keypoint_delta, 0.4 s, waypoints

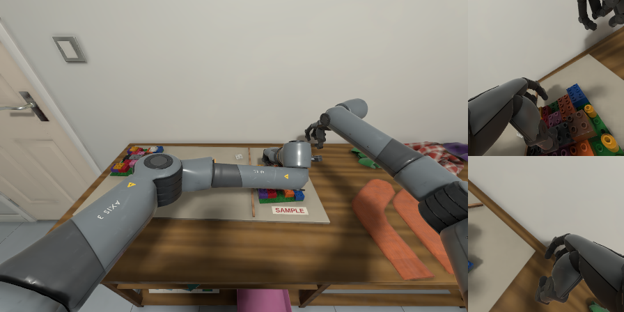R 354 404 616, 0 100 0, -8 0 100, 22, tips 17 20 108, 26 73 109, 6 44 75, -13 40 66. L 157 445 500, -4 98 17, 24 18 -95, 38, tips 16 -10 116, 27 -85 119, 6 -43 75, -13 -40 67. Base. Head 3 38. Camera 506, 0 61 79, 100 0 0

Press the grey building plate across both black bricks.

R500501501500500504501500495t500500500i500500500m500500499r500500500 L500515501500501495498500503t500502500i500500500m500500500r500500500 B500500500
